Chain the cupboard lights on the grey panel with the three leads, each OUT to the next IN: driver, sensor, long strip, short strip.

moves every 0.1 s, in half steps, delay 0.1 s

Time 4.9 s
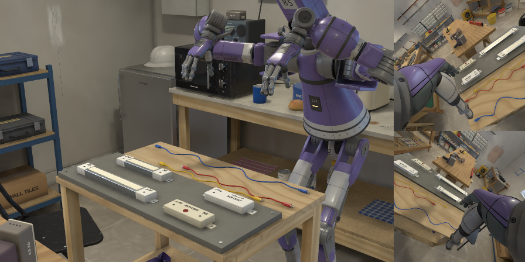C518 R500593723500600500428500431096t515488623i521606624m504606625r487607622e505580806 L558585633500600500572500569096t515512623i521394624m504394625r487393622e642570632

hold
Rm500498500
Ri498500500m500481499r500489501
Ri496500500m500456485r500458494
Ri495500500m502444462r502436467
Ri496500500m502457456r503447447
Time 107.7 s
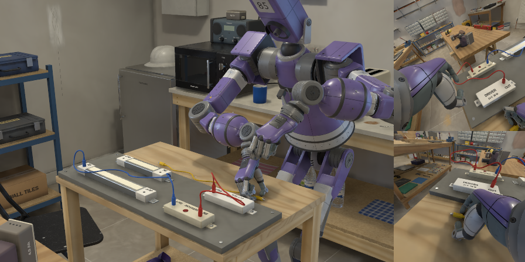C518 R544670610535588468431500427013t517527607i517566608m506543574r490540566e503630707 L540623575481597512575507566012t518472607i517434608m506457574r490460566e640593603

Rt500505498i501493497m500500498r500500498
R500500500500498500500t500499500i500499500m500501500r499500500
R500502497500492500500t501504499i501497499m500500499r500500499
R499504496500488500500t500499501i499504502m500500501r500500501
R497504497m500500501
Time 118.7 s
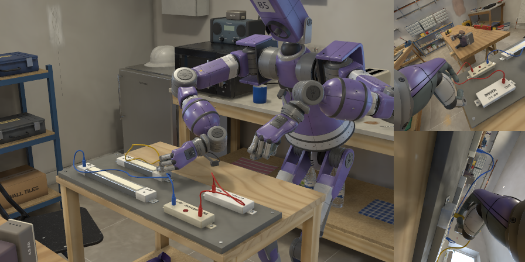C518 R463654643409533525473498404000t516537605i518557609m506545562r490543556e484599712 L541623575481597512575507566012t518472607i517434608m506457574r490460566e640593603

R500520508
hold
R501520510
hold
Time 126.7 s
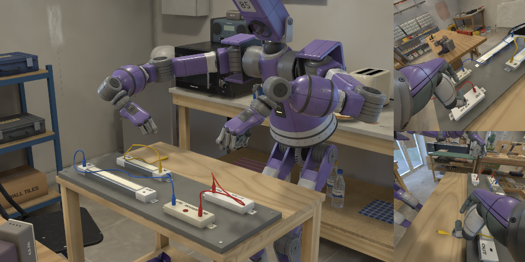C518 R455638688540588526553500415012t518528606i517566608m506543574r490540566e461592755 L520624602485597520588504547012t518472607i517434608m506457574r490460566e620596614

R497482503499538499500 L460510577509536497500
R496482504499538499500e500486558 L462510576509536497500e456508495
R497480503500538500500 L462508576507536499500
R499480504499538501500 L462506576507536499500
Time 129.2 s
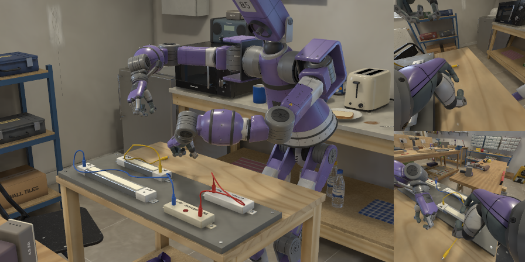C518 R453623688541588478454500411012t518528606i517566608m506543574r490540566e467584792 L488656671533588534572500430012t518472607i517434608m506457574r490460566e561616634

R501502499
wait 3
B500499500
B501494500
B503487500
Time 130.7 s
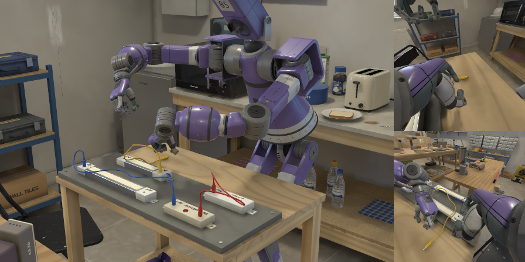C518 R433623701541588478454500411012t518528606i517566608m506543574r490540566e444584805 L468656684533588534572500431012t518472607i517434608m506457574r490460566e539616648

B506473500
B505478500
B504485501
B502492500
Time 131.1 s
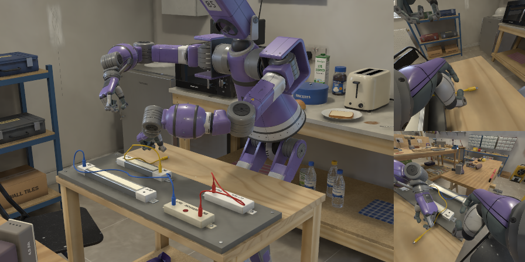C518 R424623707542588478454500411012t518528606i517566608m506543574r490540566e436584811 L458656690533588534572500431012t518472607i517434608m506457574r490460566e531616653

hold
hold
hold
hold
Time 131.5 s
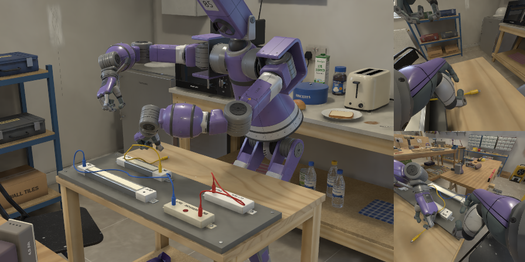C518 R423623707541588478454500411012t518528606i517566608m506543574r490540566e436584811 L457656691533588534572500431012t518472607i517434608m506457574r490460566e530616653

hold
L508512509500502500500
L518526519500504500500
L528540529500506500500
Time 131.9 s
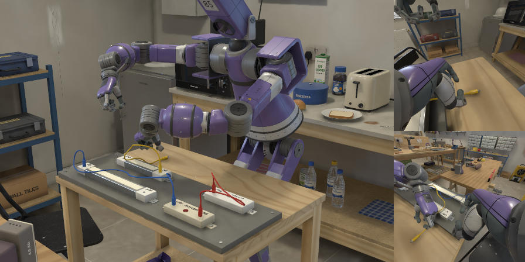C518 R423623707542588478454500411012t518528606i517566608m506543574r490540566e436584811 L458658692533588533571500430012t518472607i517434608m506457574r490460566e531618653

L531548532500506500500
L525546523500506500500
L517538514500508500500
L507526507500506500500
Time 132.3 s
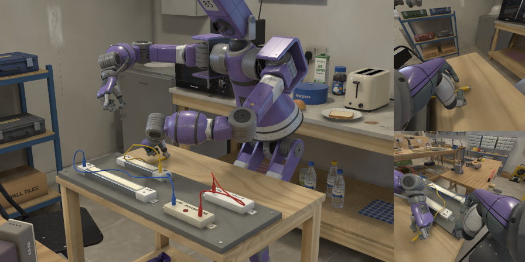C518 R423623707542588478454500411012t518528606i517566608m506543574r490540566e436584811 L464666697534588532568500427012t518472607i517434608m506457574r490460566e534623654

L501516504500506500500
L500508500
hold
hold
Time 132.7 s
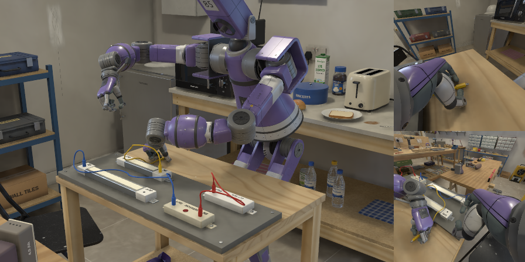C518 R423623707542588478454500411012t518528606i517566608m506543574r490540566e436584811 L464669698535588531566500425012t518472607i517434608m506457574r490460566e534624655

hold
hold
L497502500500502500500
L497504500
L497504500
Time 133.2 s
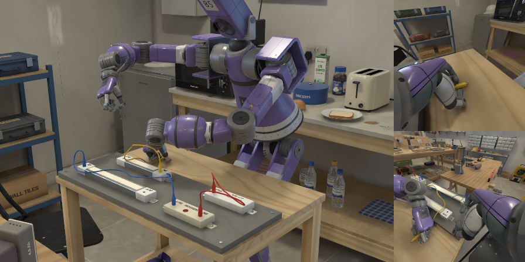C518 R423623707542588478454500411012t518528606i517566608m506543574r490540566e436584811 L464670698536588530565500424012t518472607i517434608m506457574r490460566e533624656

L499504501t500495500i501505500
hold
hold
Li500505500
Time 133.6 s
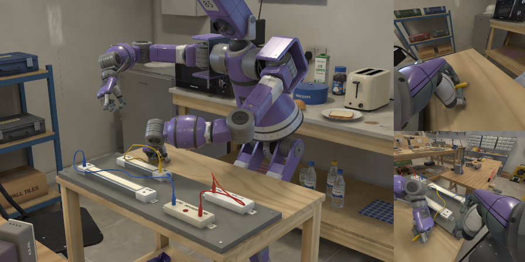C518 R423623707541588478454500411012t518528606i517566608m506543574r490540566e436584811 L464670698535588530565500424006t518468606i518438608m506457574r490460566e533624656

Li500505500
Lt499499500i500505500
Lt499497500i500505500
Lt499496500i500505500
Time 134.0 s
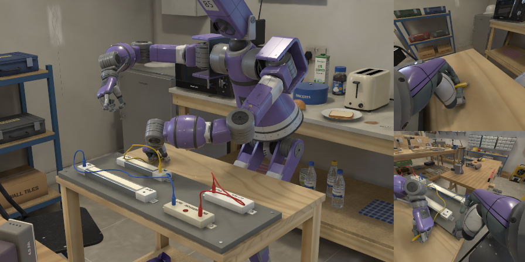C518 R423623708542588478454500411012t518528606i517566608m506543574r490540566e436584811 L464670698535588530565500424002t518467606i518442608m506457574r490460566e533624656

Lt499499499i500501499
Lt500497498i501503498m500500498r500499498
Lt500495496i501505496m500500497r500500497
Lt500495497m500500497
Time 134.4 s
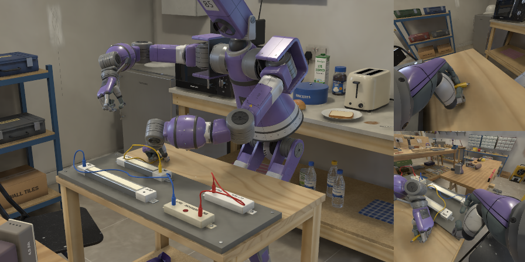C518 R423623707542588478454500411012t518528606i517566608m506543574r490540566e436584811 L464670698535588530565500424001t518466606i519443607m506456572r490459564e533624656

Lt500494498i501506498m500500497r500500497
Lt500495499m500500497r500500497
Lt500495498m500500497
Lm500500497r500499497
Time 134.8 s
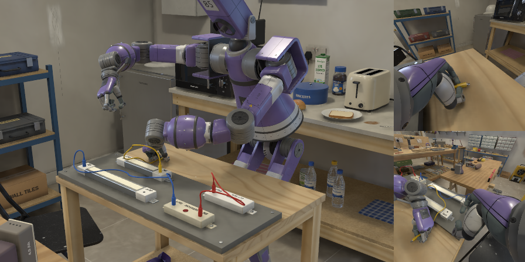C518 R423623707542588478454500411012t518528606i517566608m506543574r490540566e436584811 L464670698535588530565500424000t518466606i519444608m506456568r490460560e533624656

Lm500500497
L501498499t501491496i501508495m500500497r500499497
L501492499t501490495i502510494m500500497r500499498
L500478497497500500500t501491496i502509496m500499498r500499498
L499460493494500503500t501494498i501506498m500499498
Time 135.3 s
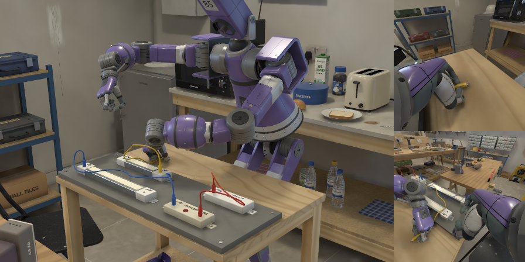C518 R423623707542588478454500411012t518528606i517566608m506543574r490540566e436584811 L464669698536588530565500424000t518465606i520444607m506456564r490458557e533623655

L499444479489498508500t500495498i499505498r500499499
L499430462483496514500t501495498m500499499
L498422449477494519500
L498424441473494524500t501493497i501506497
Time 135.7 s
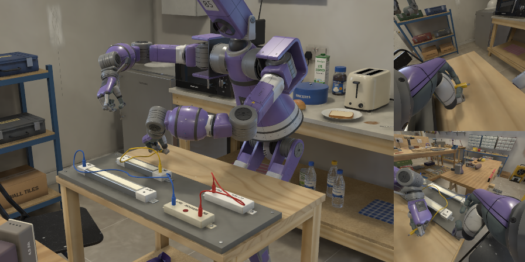C518 R423623707542588478454500411012t518528606i517566608m506543574r490540566e436584811 L463657692528593522567497425001t518466607i519444608m506455563r490457556e537616649

L497432433471494525500t501492496i501507496
L496442426471494525500t501493497i501506497e533454465
L496450424470494524500t501495497i501504497
L496454424470494524500
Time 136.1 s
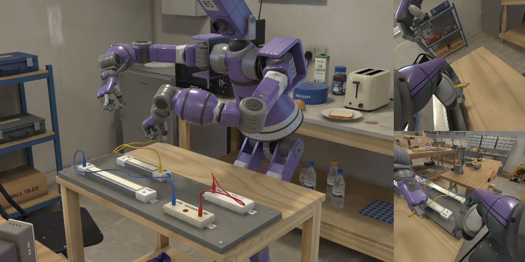C518 R423623707542588478454500411012t518528606i517566608m506543574r490540566e436584811 L462643675508600500571494430001t518466606i519444608m506455563r490457556e543607642

L497456425470496524500
L497456422471494525500i501505498
L496458421471494525500
L497464422470494524500
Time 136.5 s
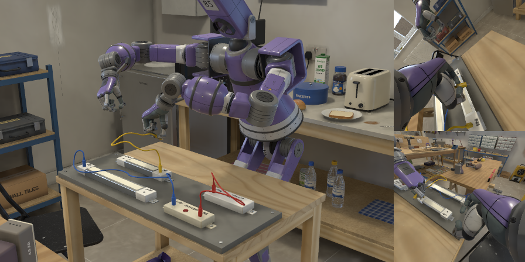C518 R423623707542588478454500411012t518528606i517566608m506543574r490540566e436584811 L460635660493598482575493434001t518466606i519444608m506455563r490457556e551602637

L497474422470494524500
L496488418470494524500
L494502416471494525500
L494510416471494525500t501494498
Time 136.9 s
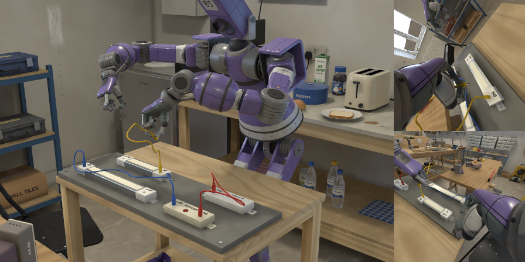C518 R423623707542588478454500411012t518528606i517566608m506543574r490540566e436584811 L459630643478590461579493439001t518466606i519444608m506455563r490457556e558602635

L494514414470494526500
L494516416470494524500t501493497i501507496e534514498
L494516416470494524500t500492497i501508496e530514499
L493516415470494524500t501491496i502509495
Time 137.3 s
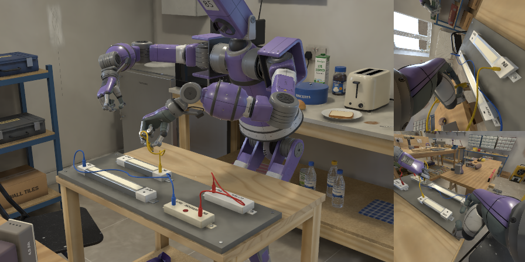C518 R423623707542588478454500411012t518528606i517566608m506543574r490540566e436584811 L457632624465574443582495443001t518465606i519444608m506455563r490457556e565605635

L494516416471494525500t501490495i502509495
L494516419473494524500t501489494i502510494
L496514432476494521500
L497508453483496514500
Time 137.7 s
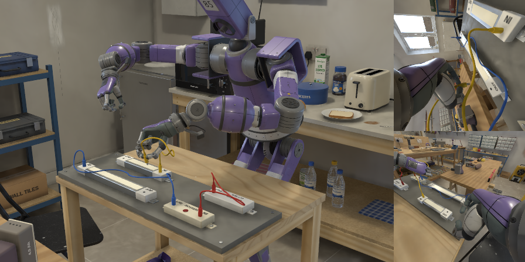C518 R423623707541588478454500411012t518528606i517566608m506543574r490540566e436584811 L455634606457555428585498448001t518465606i519444608m506455563r490457556e569610636

L498506474490498507500
L499502487496500504500t501492496i501507496
Lt501495498i501505498
hold
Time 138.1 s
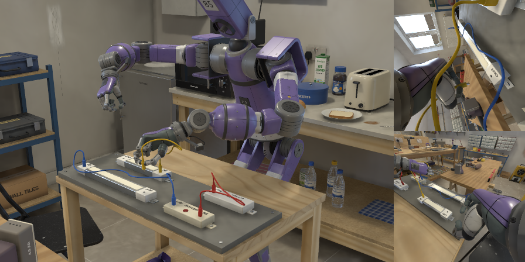C518 R423623707541588478454500411012t518528606i517566608m506543574r490540566e436584811 L454635601455548424586500449001t518465606i519444608m506455563r490457556e569611636

hold
hold
L499520501
L499542501
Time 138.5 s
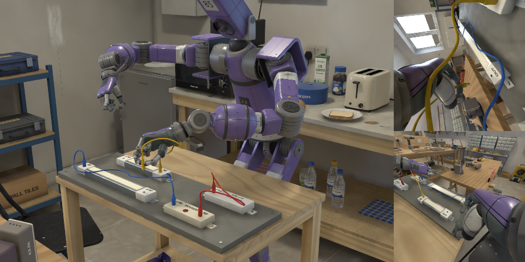C518 R423623707542588478454500411012t518528606i517566608m506543574r490540566e436584811 L454635601455547424586500449001t518465607i519444608m506455563r490457556e569612637

L500564503501500501500
L501568501501500504500
L501554501
L500532500501500501500
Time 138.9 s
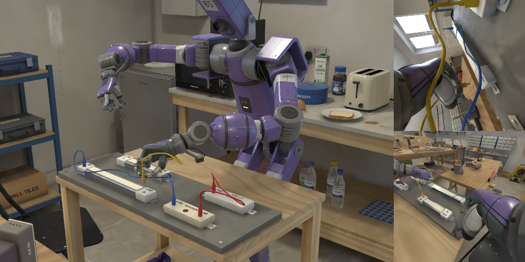C518 R423623707542588478454500411012t518528606i517566608m506543574r490540566e436584811 L454648601454548425586502449001t519465607i519444608m506455563r490457556e569618639

L499514501
hold
L500500500
hold
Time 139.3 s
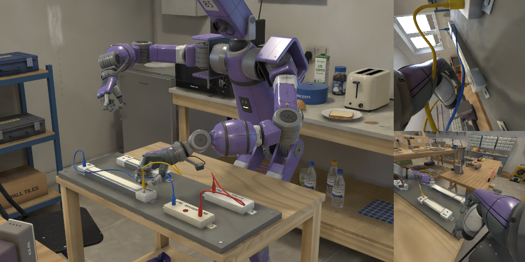C518 R423623707542588478454500411012t518528606i517566608m506543574r490540566e436584811 L454651601454548425586502449001t519465607i519444608m506455563r490457556e568619640

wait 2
L501504499
L503508500
L500508500
L497504500
L494502497
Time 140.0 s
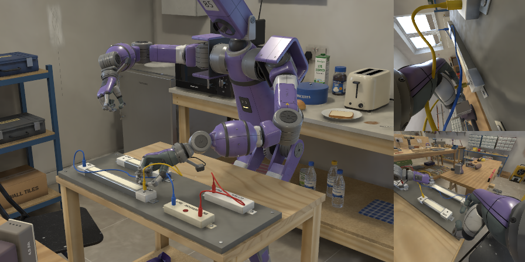C518 R423623707542588478454500411012t518528606i517566608m506543574r490540566e436584811 L454652601454548425586502449001t518465607i519444608m506455563r490457556e568619640

L494502497
L497504497
L501506501
hold
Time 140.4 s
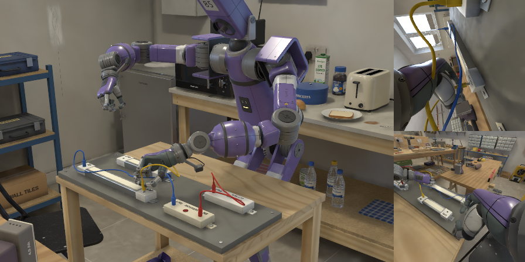C518 R423623707542588478454500411012t518528606i517566608m506543574r490540566e436584811 L454652601454548425586502449001t518465607i519444608m506455563r490457556e567619640

L504504501i501506496
Lt501493497i501507496
Lt501492496i501508495
Lt502491496i502509495
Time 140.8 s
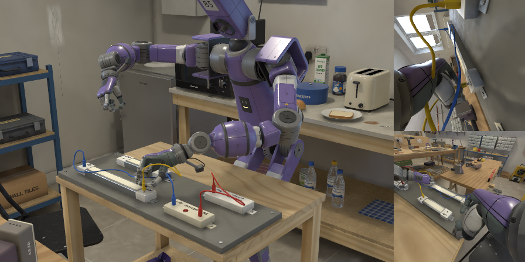C518 R423623708542588478454500411012t518528606i517566608m506543574r490540566e436584811 L454653601454548425586502449001t518465606i519444608m506455563r490457556e568620640

Lt502490495
Lt502489495i502510494
hold
Lt502487493i503513492
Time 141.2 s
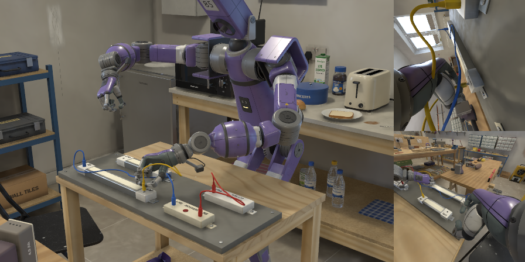C518 R423623708542588478454500411012t518528606i517566608m506543574r490540566e436584811 L454653601454548425586502449001t518465606i519444608m506455563r490457556e568620640

Lt503479487i505520486m500501501r500500501
L501506499t504475483i506523482
L501508499t504474482i506524481
Lm500499500r500500499
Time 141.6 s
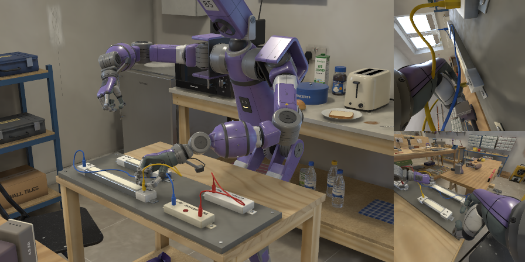C518 R423623708541588478454500411012t518528606i517566608m506543574r490540566e436584811 L454653601454547425586502449000t518464606i519444608m506456563r490457557e568620640

L501508499i506524480
hold
hold
hold
L503508500
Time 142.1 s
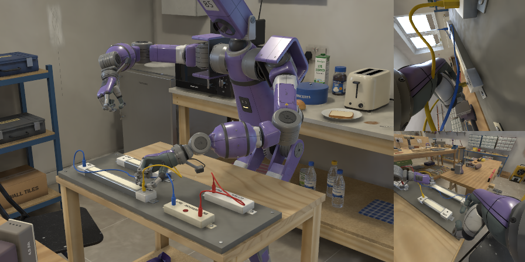C518 R423623708542588478454500411012t518528606i517566608m506543574r490540566e436584811 L454653601454547425586502449000t519464606i519444608m506455563r490457556e568620640

L506516500
L507524499
L509528497
L510528496
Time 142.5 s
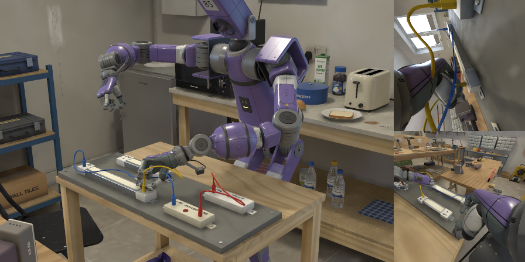C518 R423623708541588478454500411012t518528606i517566608m506543574r490540566e436584811 L454654601453547425586503448000t518464606i518444608m506455563r490457556e568621641

L511526497
L511530497
hold
L510530496
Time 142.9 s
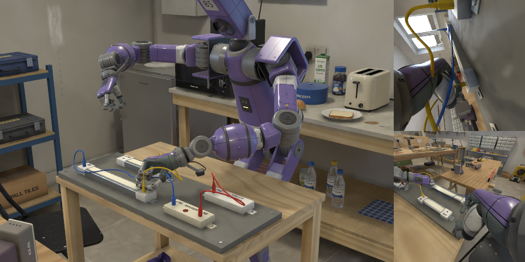C518 R423623708542588478454500411012t518528606i517566608m506543574r490540566e436584811 L455655601453546425586504448000t517463606i518443609m506455563r490457556e568621641

L510530496501498496500
hold
hold
L507520499
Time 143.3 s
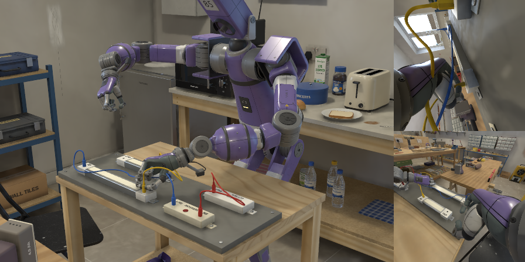C518 R423623708542588478454500411012t518528606i517566608m506543574r490540566e436584811 L455655601453547425586504449000t517462605i518442609m506455563r490457556e568621641

L504512499
L503504500500500497500
L503498500
L503498500
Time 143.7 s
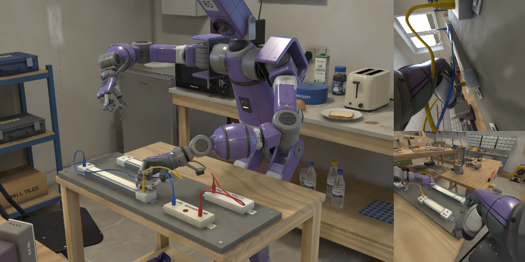C518 R423623707542588478454500411012t518528606i517566608m506543574r490540566e436584811 L455655601454548425586503449000t518463606i518443609m506455563r490457556e568621641

L503498500
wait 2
L503500500t501487492i503515491
Lt499500500i500501500
L504502501t500501500i500499500
L504502501t500502500i500498500
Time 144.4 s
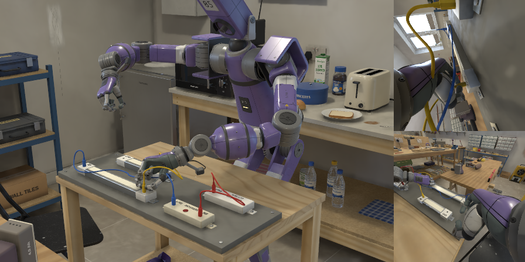C518 R423623708541588478454500411012t518528606i517566608m506543574r490540566e436584811 L455654601454547425586503449001t518464607i518442609m506455563r490457556e568621641

L503502503t501502499i500499499
L503500503t500500499i500501499
L504494507t500505500i499495499m500501502r500501502
L508486511t499503500i499496499m500501504r500501504
